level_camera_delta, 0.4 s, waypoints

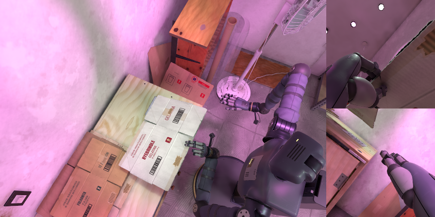R 438 1369 567, -56 81 18, -77 -59 24, 30, tips 55 104 74, 27 143 97, 5 154 102, -18 145 97, -40 123 85. L 126 1139 264, -97 -21 13, -19 97 16, 0, tips 15 -43 121, 24 -57 124, 8 -59 126, -10 -43 56, -22 -42 51. Base. Camera 2161, 0 93 38, 100 0 0

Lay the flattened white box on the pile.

R500500501499499500499t500500500i500499500m500499501r500500500l500500500 L426483453500499501500t505486495i498509496m497516490r500500500l500500500 B500500500
